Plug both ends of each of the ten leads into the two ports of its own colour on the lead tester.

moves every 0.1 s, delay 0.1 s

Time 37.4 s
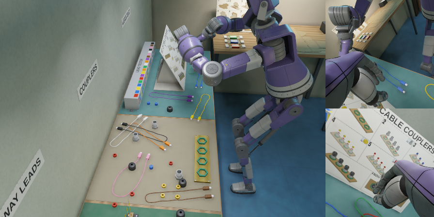C537 R551706663500600500401500517010t515534624i525560626m506560625r490540565e618682714 L541691616500600500437500423022t515472624i523435625m506434626r490460566e556666541

R504523444 L485533526500515501500
R516522444 L488526522500513501500
R522521446 L492517515500509501500
R522524451500499500500e492525466 L495509508
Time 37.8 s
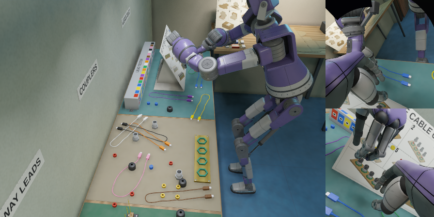C537 R553715641500600500401500516023t515528624i524566625m506566625r490540566e609697697 L535703626500600500423500436022t515472624i523435625m506434626r490460566e555667556

R519527457
R512525472
R506520487
R502512498 L500500500500500500500
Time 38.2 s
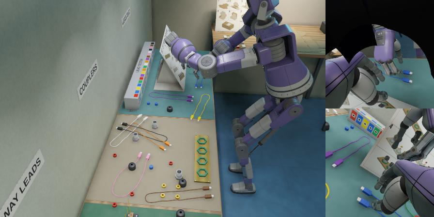C537 R559725626500600500401500516023t515528624i524566625m506566625r490540566e609704688 L534705627500600500422500438022t515472624i523435625m506434626r490460566e555667557

hold
R500501501
hold
hold
R500502500
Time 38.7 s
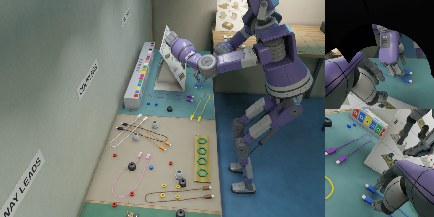C537 R559727626500600500401500515023t515528624i524566625m506566625r490540566e610704689 L534705627500600500422500438022t515472624i523435625m506434626r490460566e555667557

R500505500
R500511500
R500516500
R500517500
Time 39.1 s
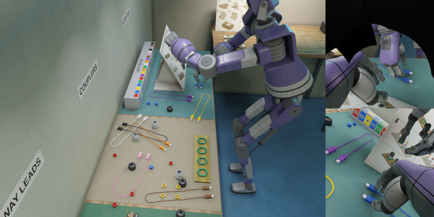C537 R559730626500600500401500515023t515528624i524566625m506566625r490540566e612704689 L534705627500600500422500438022t515472624i523435625m506434626r490460566e555667557

R500514500
R500510500
R500507500
hold
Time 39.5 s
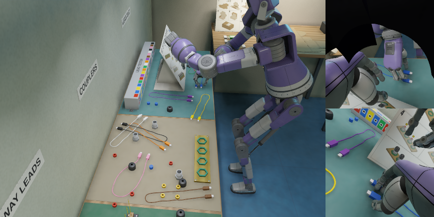C537 R560735625500600500401500515022t515528624i524564625m506566625r490540566e614705689 L534705627500600500422500438022t515472624i523435625m506434626r490460566e555667557

R499502500 L500500500
hold
hold
hold
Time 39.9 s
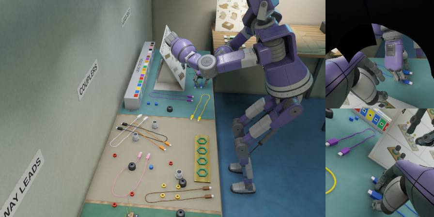C537 R559736626500600500401500515023t515528624i524566625m506566625r490540566e614705689 L534705627500600500422500438022t515472624i523435625m506434626r490460566e555667557

Rt500504500i500496500m500496500
hold
Rt500504500i500495500m500496500
Rt500503500i500495500m500495500
Rt500503500i500495500
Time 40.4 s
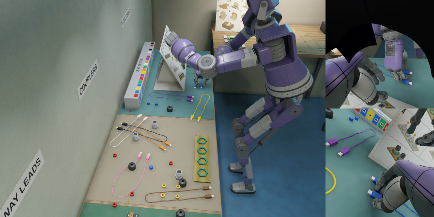C537 R559736625500600500401500515015t515532624i524561625m506562625r490540566e614705689 L534705627500600500422500438022t515472624i523435625m506434626r490460566e555667557

Rt500503500i500495500m500495500
Rt500499500i500499500m500495500
Rt500502499i499498499m500499499
Rt501508497i499496498m500498498r500500498
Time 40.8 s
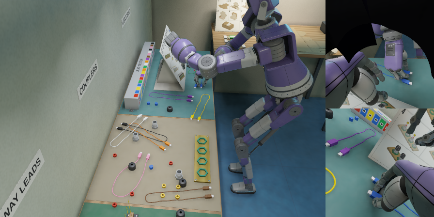C537 R559736626500600500401500515011t515532624i524558626m506557626r490540566e614705689 L534705627500600500422500438022t515472624i523435625m506434626r490460566e555667557

Rt501515496i499494498m500497498r500500497
R500498500t501515496i499494498m499495498
R500494500t501513496r500500497e496497502
R500486500i498492497m499493497r500500497e493496502
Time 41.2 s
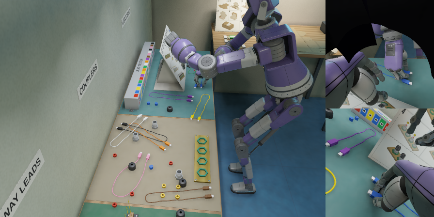C537 R559736625500600500401500515008t515535624i524558625m506558625r490540563e613705689 L534705627500600500422500438022t515472624i523435625m506434626r490460566e555667557

R499477502e490495501
R495471509r500500497e490493505 L501501500500502500500
R487472524e494485518 L504504500500506500500
R483477540i499493498m500494497r500501497e502477532 L508508499500512500500
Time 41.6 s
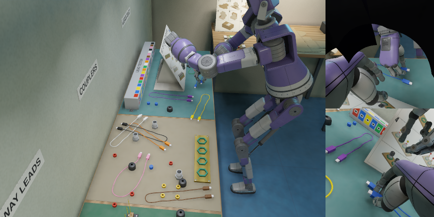C537 R558726628500600500401500515008t515534624i523557625m506558625r490540560e610701693 L535705627500600500420500440022t515472624i523435625m506434626r490460566e555667558

R485483551 L514513499500519500500
R492486557 L519517499500525500500e500498510
R500486560r500501498 L523521499500530500500e499494511
R510488559 L521520498500530500500e499493512
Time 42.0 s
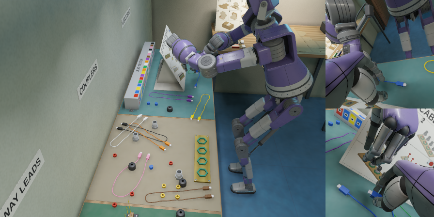C537 R553719649500600500401500515008t515534624i523557625m506558625r490541557e619687711 L541711627500600500406500465022t515472624i523435625m506434626r490460566e555667561

R516489559 L522520498500530500500e500496514
R518489558 L520521498500528500500e501496513
R518489558 L517526498499524500500e503502513
R518490557 L512527498499517500500
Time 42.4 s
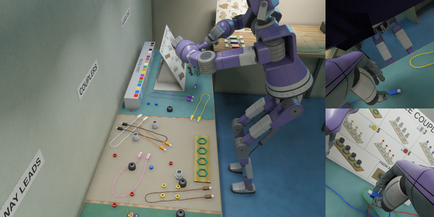C537 R560715673500600500401500515008t515534624i523557625m506558625r490542556e638657726 L549720626500600500400500506022t515472624i523435625m506434626r490460566e556666567

R517489558e526389501 L507521499500510500500
R516489552 L501512499
R513491541
R508495525
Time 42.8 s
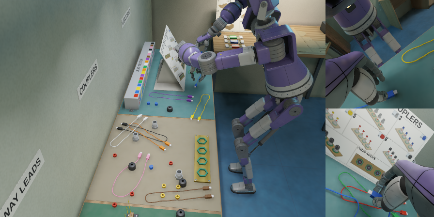C537 R567711695500600500401500515008t515534624i523557625m506558625r490542556e647621724 L552727625500600500402500518022t515472624i523435625m506434626r490460566e557669569

R504498512 L500500501
hold
hold
hold
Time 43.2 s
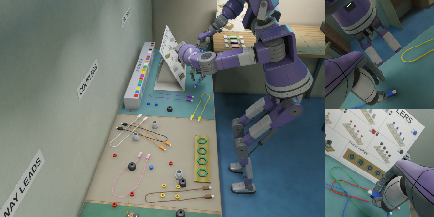C537 R568710700500600500401500515008t515534624i523557625m506558625r490542556e648618723 L552727625500600500402500518022t515472624i523435625m506434626r490460566e557669569

hold
L500502501500502500500
L500506502500505500500
L499512504500509500500
L499516505500511500500
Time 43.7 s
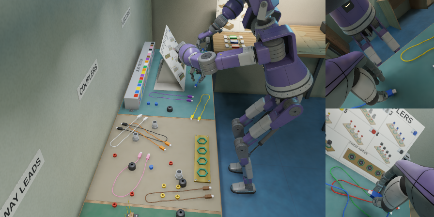C537 R568710700500600500401500515008t515534624i523557625m506558625r490542556e648618723 L552729626500600500403500523022t515472624i523435625m506434626r490460566e558669572

L500516504499509500500
L500514502
L499509500
L500506500
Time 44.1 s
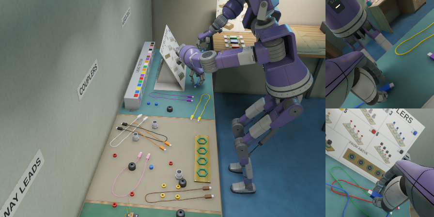C537 R568710700500600500401500515008t515534624i523557625m506558625r490542556e648618723 L551735627500600499405500532022t515472624i523435625m506434626r490460566e560671577

L500503500
hold
hold
hold
Lt500494500i500505500m501505500
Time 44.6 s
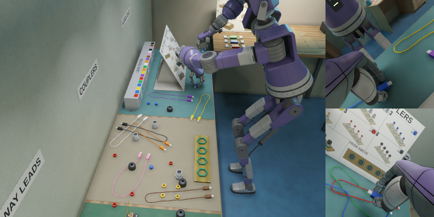C537 R568710700500600500401500515008t515534624i523557625m506558625r490542556e648618723 L551736627500600499405500532022t515472624i523435625m506434626r490460566e560671577

hold
Li500505500m500506500
Lt500495500i500505500m500506500
Lt500496500i500505500m500506500
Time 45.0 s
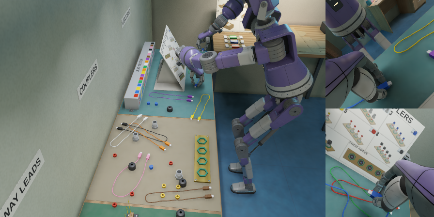C537 R568710700500600500401500515008t515534624i523557625m506558625r490542556e648618723 L551736627500600499405500532011t515466625i523440626m506440626r490460566e560671577

Lt500501500i500504500m500501500
Lt501494498i500502499m499503498r500500499
Lt501488496i499504498m499505497r500500497
Lt502483494i499505497m499507496
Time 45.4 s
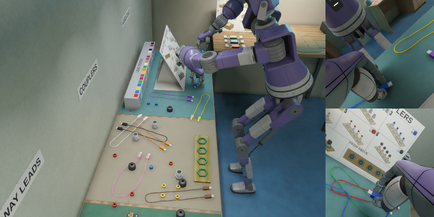C537 R568710700500600500401500515008t515534624i523557625m506558625r490542556e648618723 L551736627500600499405500532009t515466624i524442626m506441626r490460565e560671577

Lt502485495i499506498r500500497
Lt501485495i499507497m500507497r500500497
Lr500500497
Li498508497r500500497
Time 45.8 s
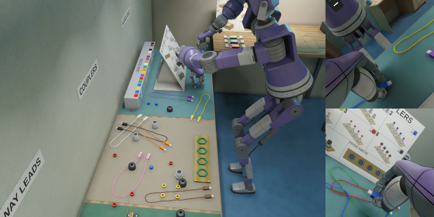C537 R568710700500600500401500515008t515534624i523557625m506558625r490542556e648618723 L551736627500600499405500532008t515465624i524442625m506441625r490460561e560671577

hold
Li499507498r500499497
R499500499500499500500
R496500497500498500500
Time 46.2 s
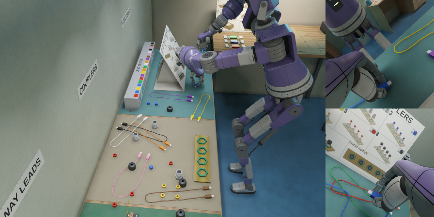C537 R568710700500600500401500515008t515534624i523557625m506558625r490542556e648618723 L551736627500600499405500532008t515465624i524441625m506441625r490459558e560671577

R491500492500497500500 Lr500499498
R485499486500496500500e494522507
R481498481500494500500e493533509
R479497477500492500500e492542509
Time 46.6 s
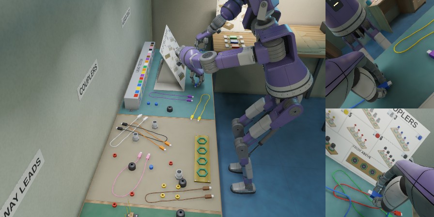C537 R563709695500600500400500509008t515534624i523557625m506558625r490542556e645626726 L551736627500600499405500532008t515465624i524442625m506441625r490458556e560671577

R479495476500492501500
R480493474500492501500
R482490475500491500500
R485488475500491500500e487558497
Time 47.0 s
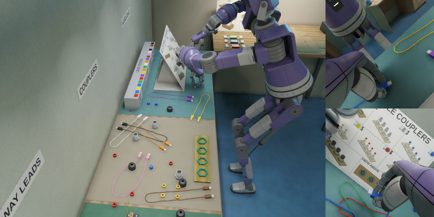C537 R554707684500600500400500497008t515534624i523557625m506558625r490542556e640646728 L551736627500600499405500532008t515465624i524442625m506441625r490458556e560672577

R490487478500491500500e488556492
R496488481500491500500e490554488
R499489486500491500500e492548486
R502492490500492500500e494542486
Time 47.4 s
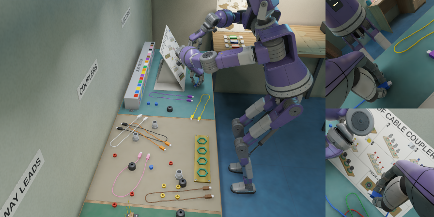C537 R552702677500600500401500484008t515534624i523557625m506558625r490542556e636668723 L551736627500600499405500532008t515465624i524442625m506441625r490458556e560671577

R503493492500493500500e495534486
R504495495500495500500e496525488
R503497497500497500500e498516492
R502500499500498500500e499508496
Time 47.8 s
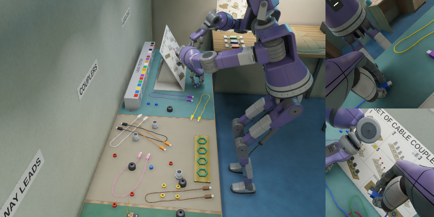C537 R553699674500600500403500477008t515534624i523557625m506558625r490542556e635679719 L551736627500600499405500532008t515465624i524442625m506441625r490458556e560672577

hold
R500500500
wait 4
R503497505 L500497500
R507494513 L500493500
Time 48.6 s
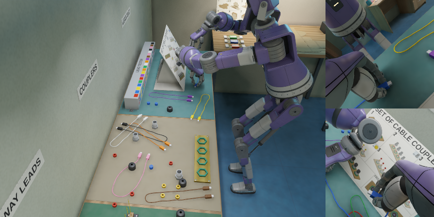C537 R553699674500600500403500476008t515534624i523557625m506558625r490542556e635679719 L551736627500600499405500532008t515465624i524442625m506441625r490458556e560671576

R514488527 L500484500
R520482541e531495502 L500476500e494487494
R524477549e529504496 L502468504501495500500e492480493
R525474551e522509493 L504462510500489500500e491476493
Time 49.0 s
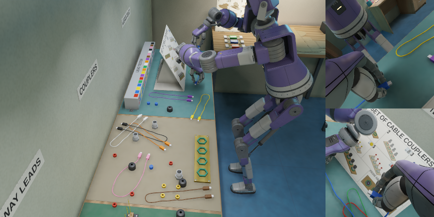C537 R560693687499600500403499476008t515534624i523557625m506558625r490542556e647678719 L551729627500600500405500532008t515465624i524442625m506441625r490458556e558667574

R517467536497500499500e507497501 L507460517500481500500e492479494
R504458512493500499500 L511460524500473499500e495486494
R489453486491500499500 L513461528500468499500e497493493
R480457468490500499500 L512463529500467500500e497493493
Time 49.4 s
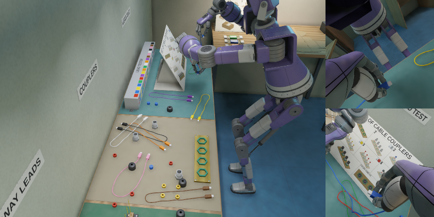C537 R564678697499600493403498476008t515534624i523557625m506558625r490542556e645671722 L555712635500600500400500502008t515465624i524442625m506441625r490458556e555660572

R479463459491499499500 L512465528500467500500e496491493
R481465457492499499500 L512464528501468500500e496488493
R483466457492500498500e499396504 L512464525501468499500e496486492
R483465455492500498500e495395491 L511465520501467499500e495484488
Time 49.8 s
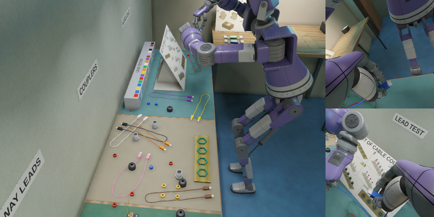C537 R556663681502598482403497475008t515534624i523557625m506558625r490542556e641637728 L560698647499600500410499457008t515465624i524442625m506441625r490458556e554655569

R484465449492499497500 L507466507500467500500
R486465447493499497500t500512496r500501500 L501471485500469500500t502486496i498508498r499499500
R490467447495499497500 L495478464501474500500
R493468444496500496500 L491485449501479500500
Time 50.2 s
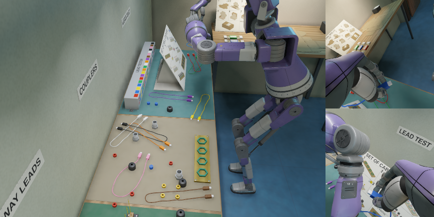C537 R551649661507596473403499474008t515534624i523557625m506558625r490543556e633606718 L562685646499600500437499423008t515465624i524442626m506441625r490457556e551649555

R498473441498502495500 L488491442500484499500e506495435
R503480440502504494500 L487493440500487499500
R507494442506508494500e480456454 L487493440499487499500
R510514449511515494500e480463451 L488493441499487500500
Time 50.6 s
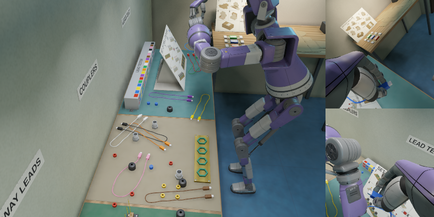C537 R551639637513595473403507478008t514534624i523557625m506558625r490543556e625586701 L557680623500600501456500410008t515465624i523442626m506442625r489457556e555648528

R510534466514521496500e475475458 L488493442499488500500
R507549489515526499500e462497477 L488493442500488500500
R501554509513528503500e452518496 L487493443500487499500
R495555523512529507500e449530503 L487494442499487499500
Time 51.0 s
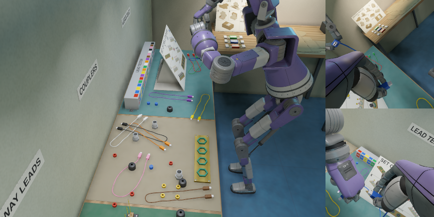C537 R554654626512599489401513511008t514534624i523557625m506558625r490543556e610583691 L552677598499600501473500404008t515465624i523442626m506442625r489457556e567647506

R493545525509525508500e457530503 L487493443499488500500
R495533521506518506500e469525503 L488492442499488500500
R497520514504512504500t502512497e480517502 L488492441500487500500
R499509507 L488493442500487500500
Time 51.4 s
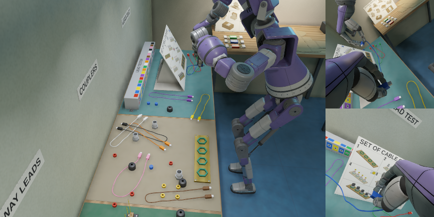C537 R552671636501600499409502541008t514534624i523557625m506558625r490543556e596594692 L547674575500600500491500400008t515465624i523442626m506442625r489457556e583645490

L489494449499489500500
L492496462499492500500
R500500501 L495498478500495499500
L497499491
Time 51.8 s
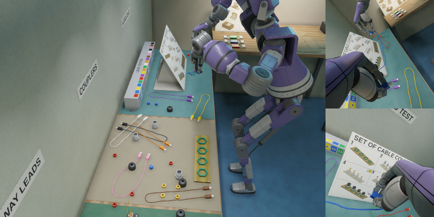C537 R551672637500600500410500544008t514534624i523557625m506557625r490543556e596594692 L543672556500600500505500400008t515465624i523442626m506442625r489457556e593644484

L499499498499499500500
hold
hold
Rt503513496m499495498
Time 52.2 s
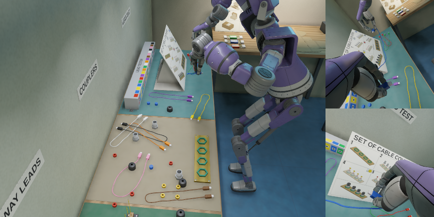C537 R551672637500600500410500544008t514534624i523557625m506557625r490543556e596594692 L543672555500600500507500400008t515465624i523442626m506442625r489457556e593644484

hold
hold
B502501500
B507506500
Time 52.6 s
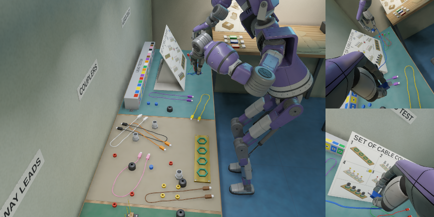C537 R551672637500600500410500544008t515534624i523557625m505557625r490543556e595594692 L543672555500600500507500400008t515465624i523442626m506442625r489457556e593644484

B516514500
B525522500
B532528500
B537531499
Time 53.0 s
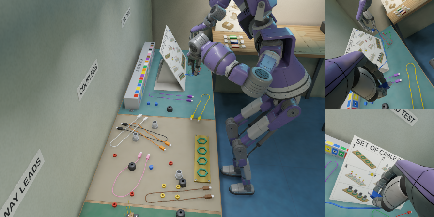C537 R544672631500600500410500544008t515534624i523557625m505557625r490543556e586594685 L535672550500600500507500400008t515465624i523442626m506442625r489457556e584644477

B540534499
R499500500 B540534499
L499501499 B538533500
B534529500
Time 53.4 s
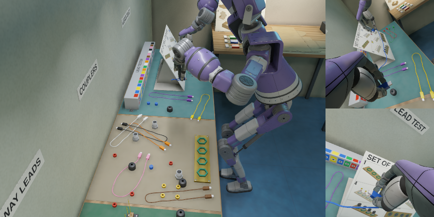C537 R526672620500600500410500544008t515534624i523557625m505557625r490543556e568594673 L517672538500600500507500400008t515465624i523442626m506442625r489457556e565644465

B527523500
B519516499
B510508500
hold
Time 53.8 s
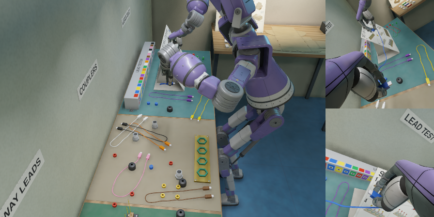C537 R514672612500600500410500544008t515534624i523557625m505557625r490543556e559594667 L505672530500600500506500400008t515465624i523442626m506442625r489457556e556644459

hold
hold
Lt501486495i499508497m500506498
hold
